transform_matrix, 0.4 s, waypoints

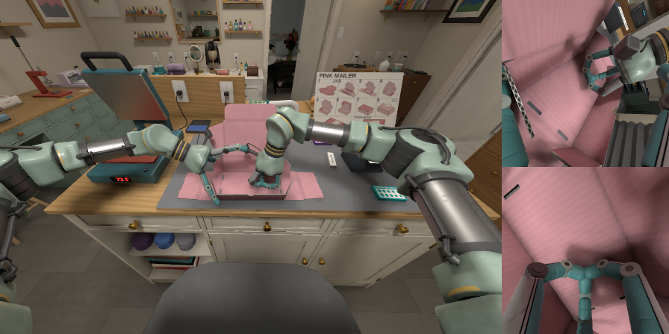R 511 -28 873, -1 20 -98, 52 -83 -17, 0, tips 0 -9 129, 7 2 131, -6 3 129. L 513 74 934, 4 -85 -53, -2 -53 85, 142, tips 0 104 130, 91 -54 132, -92 -54 131. Base. Head 1 41. Camera 108 3 1311, 75 1 -66, 2 -100 0
right matrix: 0.852 0.524 -0.007 0.511 0.514 -0.834 0.200 -0.028 0.099 -0.174 -0.980 0.873; gripper: 0.000; thumb: 0.000 -0.009 0.129; index: 0.007 0.002 0.131; middle: -0.006 0.003 0.129
left matrix: 0.999 -0.018 0.040 0.513 0.024 -0.530 -0.847 0.074 0.037 0.848 -0.529 0.934; gripper: 0.142; thumb: 0.000 0.104 0.130; index: 0.091 -0.054 0.132; middle: -0.092 -0.054 0.131
base: 0.000 0.000 0.000
head: 0.018 0.714

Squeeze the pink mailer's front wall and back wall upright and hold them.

right matrix: 0.852 0.523 -0.010 0.511 0.514 -0.832 0.207 -0.029 0.100 -0.182 -0.978 0.861; thumb: 0.000 -0.009 0.131; index: 0.006 0.001 0.130; middle: -0.005 0.006 0.131
left matrix: 0.998 -0.034 0.049 0.513 0.024 -0.530 -0.848 0.078 0.055 0.848 -0.528 0.940; thumb: 0.000 0.101 0.132; index: 0.087 -0.050 0.136; middle: -0.086 -0.050 0.136
